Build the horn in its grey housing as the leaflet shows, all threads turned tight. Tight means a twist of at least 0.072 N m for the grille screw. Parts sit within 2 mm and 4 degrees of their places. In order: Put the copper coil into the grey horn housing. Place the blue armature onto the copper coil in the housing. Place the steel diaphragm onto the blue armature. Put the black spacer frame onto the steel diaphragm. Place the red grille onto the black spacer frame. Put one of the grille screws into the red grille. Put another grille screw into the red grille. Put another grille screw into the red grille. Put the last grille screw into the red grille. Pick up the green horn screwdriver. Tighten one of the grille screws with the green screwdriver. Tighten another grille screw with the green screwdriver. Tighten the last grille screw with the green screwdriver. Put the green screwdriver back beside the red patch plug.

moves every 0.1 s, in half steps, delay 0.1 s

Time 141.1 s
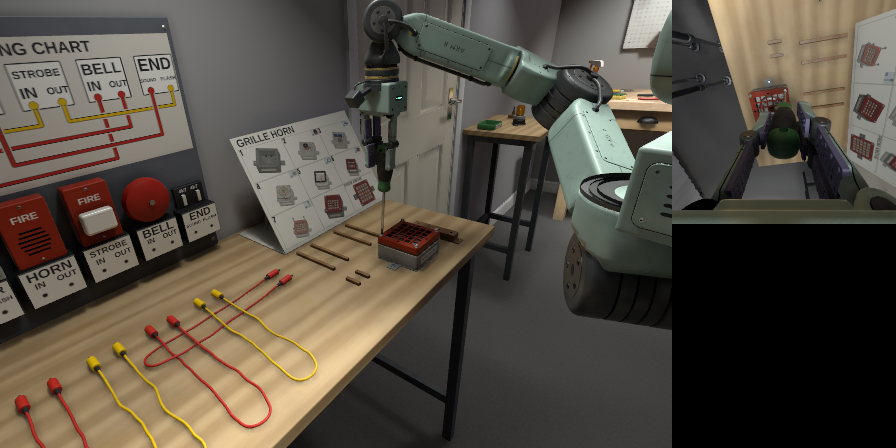C526 R523552436500600500421500562031e605528423

R501500504500378500500e500500500
R501500504502384499500e498502501
R501504502502426499500e503494497
R501508502e506490493
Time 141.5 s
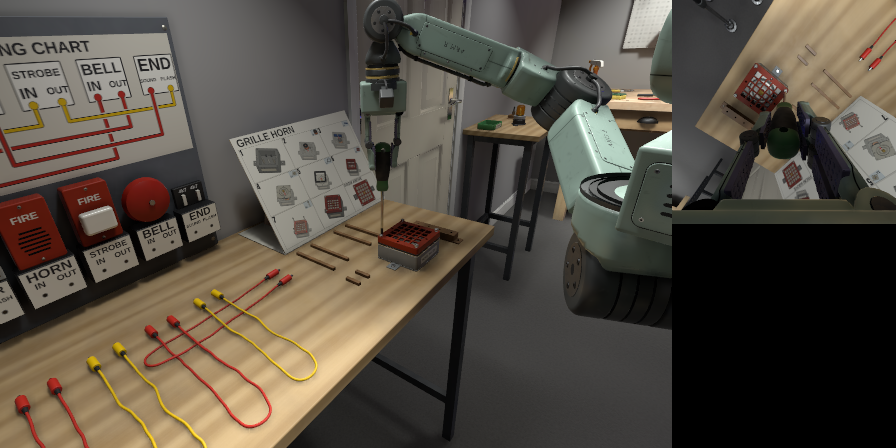C526 R523552436500600500401500485031e605528423

R501508502e506488493
hold
hold
R500504500501548497500
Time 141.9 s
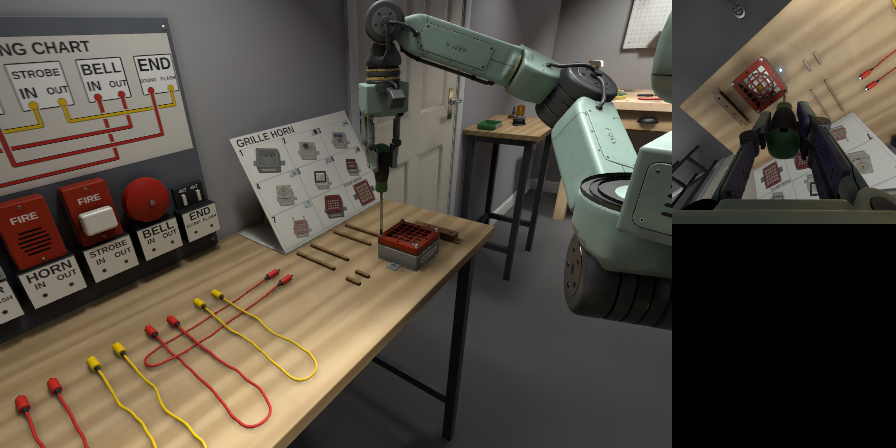C526 R523553436499600500402499480031e606527422

R499504498501596497500
R501504497501620497500
R499504498501626497500e506472483
R499504498501626497500e499494496
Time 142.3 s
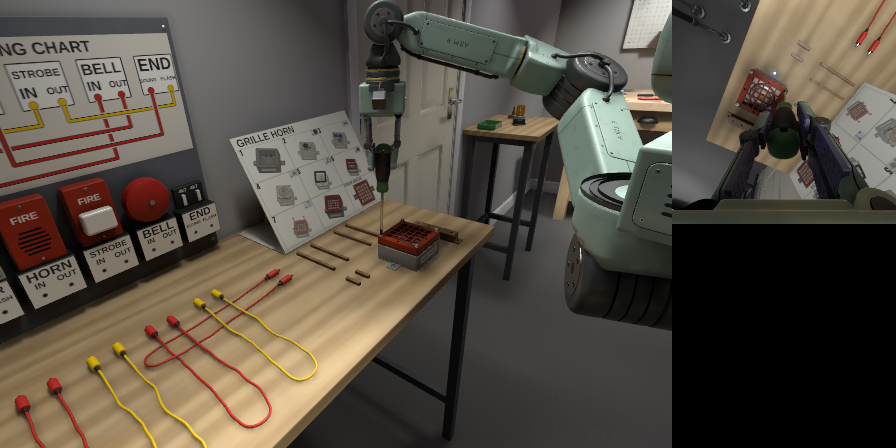C526 R523553436499600500414499551031e608520418

R497504499499626498500e494500502
R497504499499624498500e496498500
R497504499499626498500e496498500
R496506500499624498500e495496498
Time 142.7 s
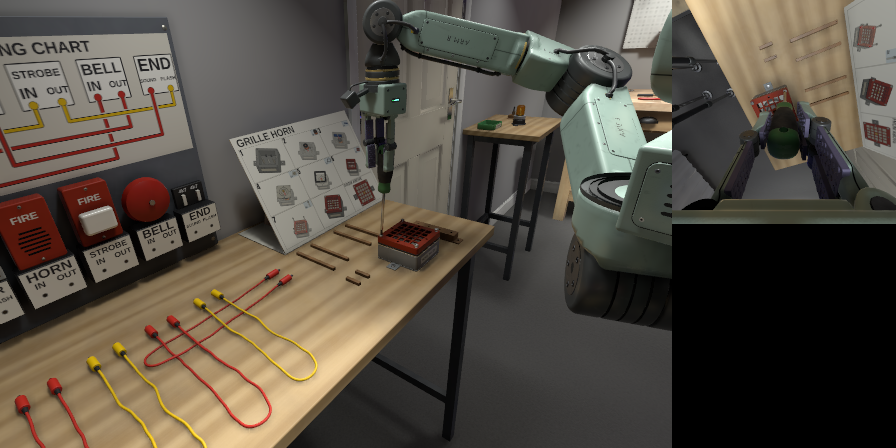C526 R523553435499600500472500596031e607520418

R496506501499626498500e494500502
R496506501499626498500e494506507
R497506503499626498500e496498501
R497506503499622498500e497498499
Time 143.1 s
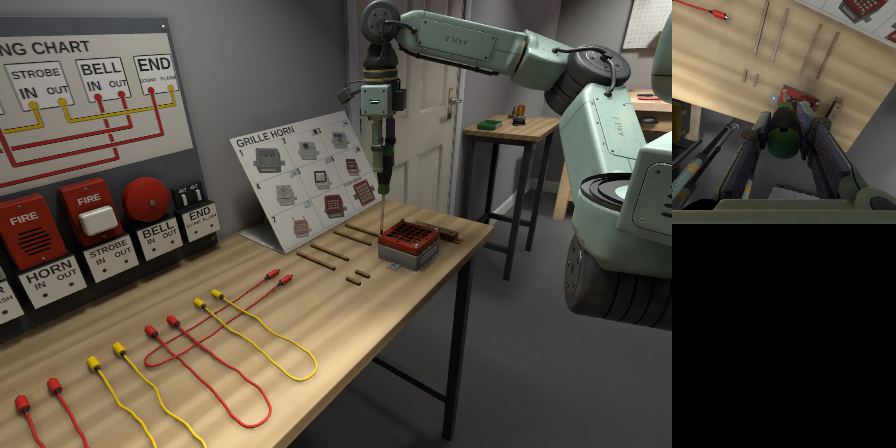C526 R522553435500600500555500584031e606520419

R497506503500626500500e497504503
R499506503502624499500e499504503
R500506504500622500500e499504503
R500506506500624500500e500502500
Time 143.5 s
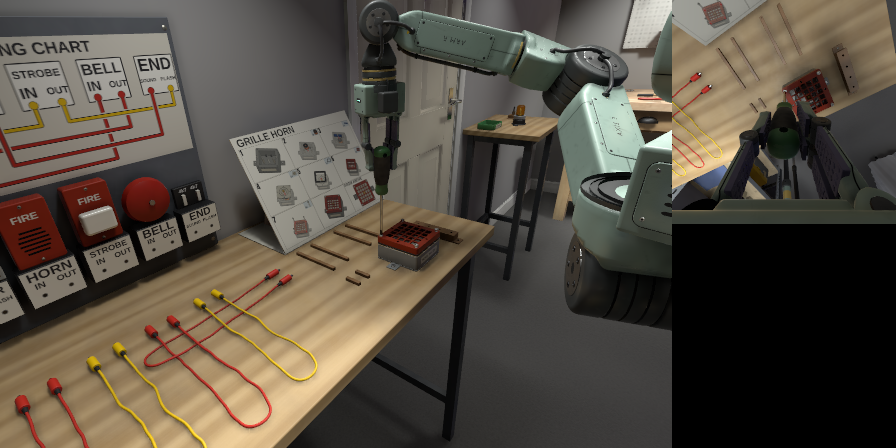C526 R522553436500600500599500512031e606520419

R500506506500624500500e500500500
R501506504502622499500e501504502
R501506504502622499500
R501506504502626499500e504492494
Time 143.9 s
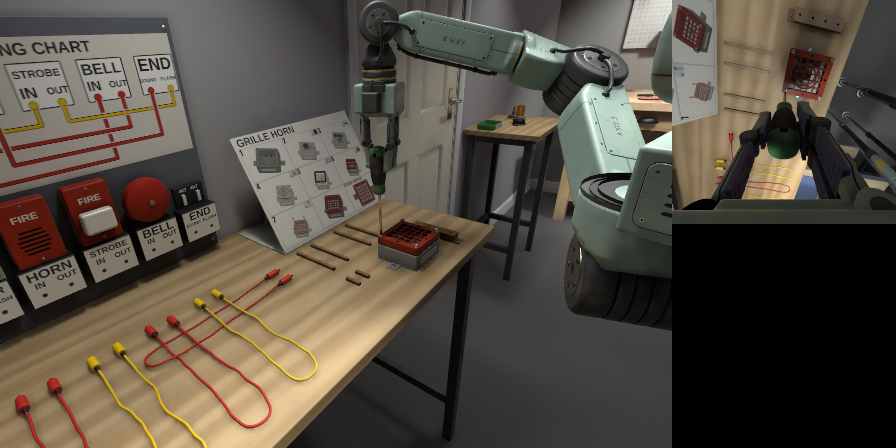C526 R522553437500600500574500433031e606519418

R501506504502618499500e504490494
R501506504502578499500
R501506504502534499500
hold
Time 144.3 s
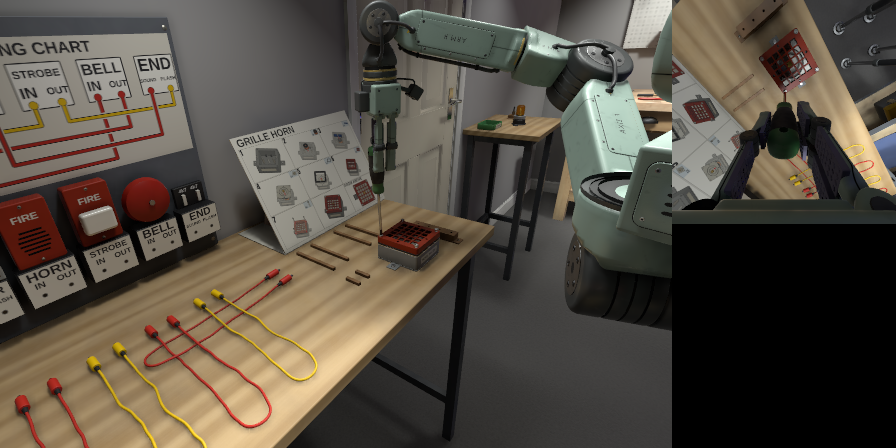C526 R522553437500600499518499402031e607518417

hold
R501500502
R501496502502492499500
R498496501502454499500
R498496501502410499500
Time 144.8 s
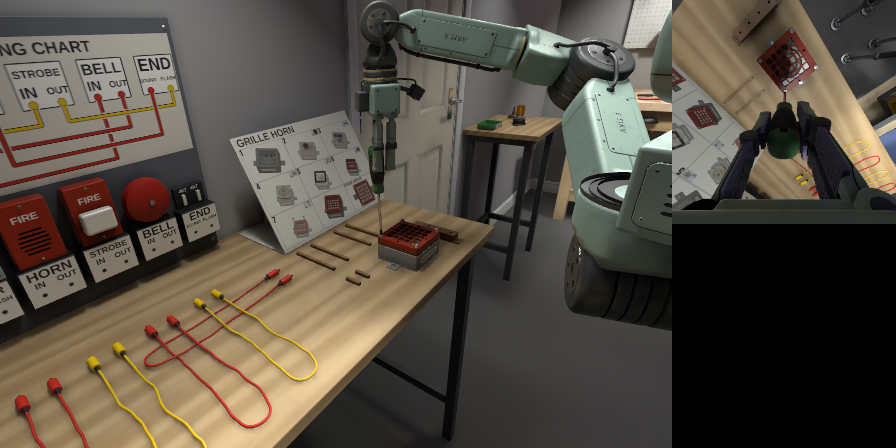C526 R522553437500600499529500404031e606519418

R497500499502384499500
R497500499500380500500e484550530
R497500497500380500500
R497500497500380500500e492520512
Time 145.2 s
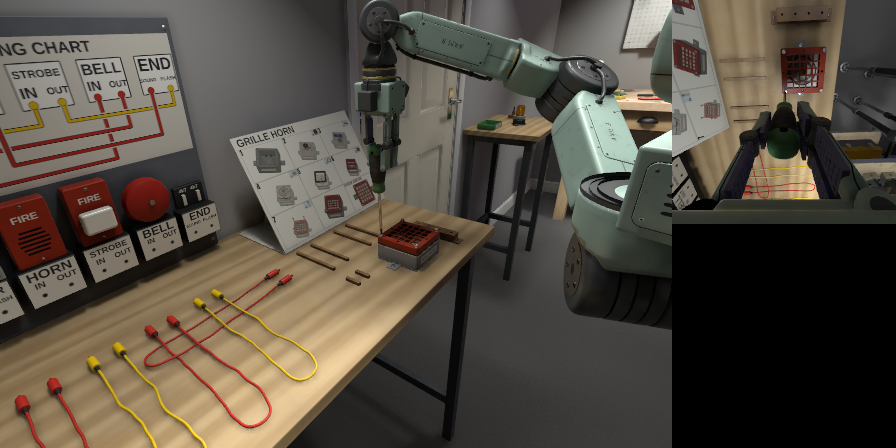C526 R522552437500600500585500448031e603528423

R499500496500378500500e500500500
R500500496500378500500e502498499
R500500496500378500500e504498499
R501500497500380500500e503502501
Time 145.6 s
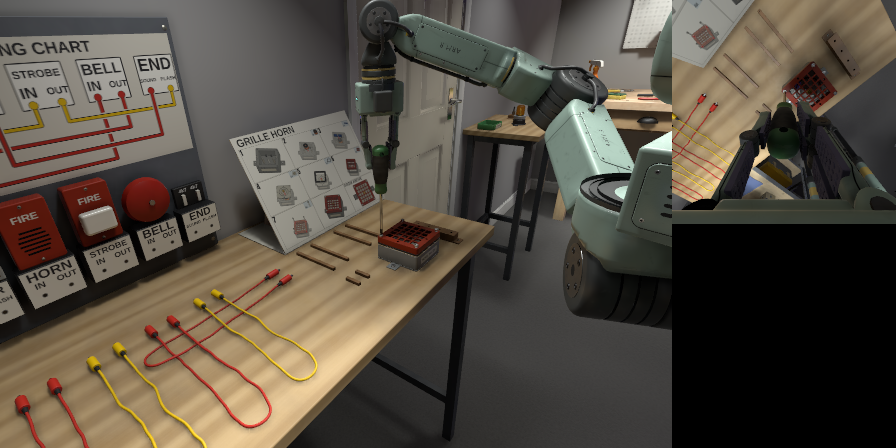C526 R522553436500600500595500530031e603528424

R503500497500380500500e506498498
R503500497500378500500e504502499
R504500499500378500500e504500499
R504500499500378500500e504500499
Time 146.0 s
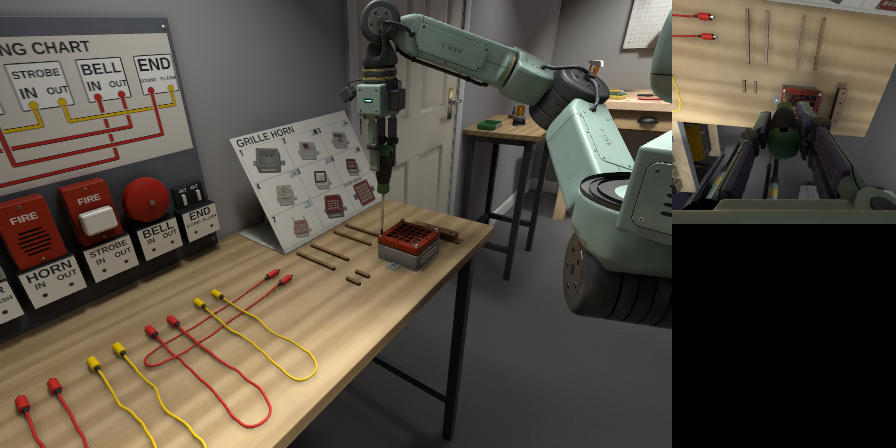C526 R522553435500600500530500595031e604528423

R504500500500378500500e501504502
R504500500500380500500e504498499
R503500501500378500500e503494497
R503500501500378500500e501494497
